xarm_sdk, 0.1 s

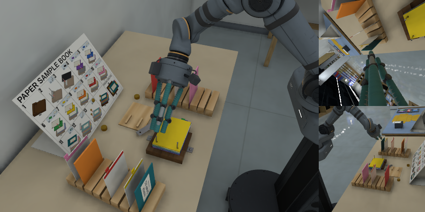R 586 211 226, 19 70 -68, -1 -69 -72, 23. Base. Camera 514 709 832, 9 -69 -72, -99 -13 0
arm.set_servo_cartesian([586.1, 210.6, 226.0, -133.6, -7.1, -8.3])
arm.set_gripper_position(153)
base.move(0.0, 0.0, 0.0)

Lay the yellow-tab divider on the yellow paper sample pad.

arm.set_servo_cartesian([604.4, 240.2, 221.0, -141.2, -12.7, 0.6])
